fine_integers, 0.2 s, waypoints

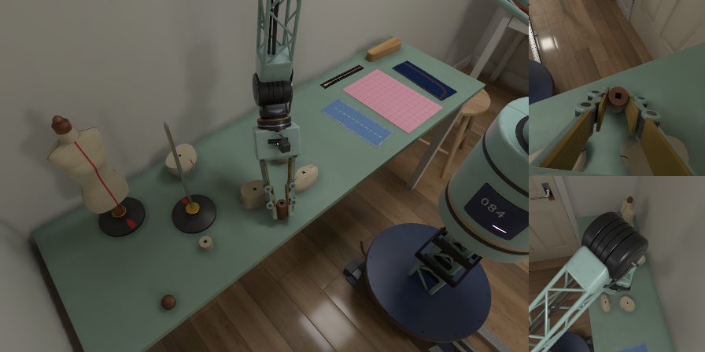R 478 -396 40, 28 48 -83, 86 -51 0, 30. Camera 838 -38 858, -39 -47 -80, -77 64 0
47814,-39641,4048,-23935,-13650,-7268,3001

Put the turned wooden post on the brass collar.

47814,-39644,5148,-23943,-13659,-7270,1713
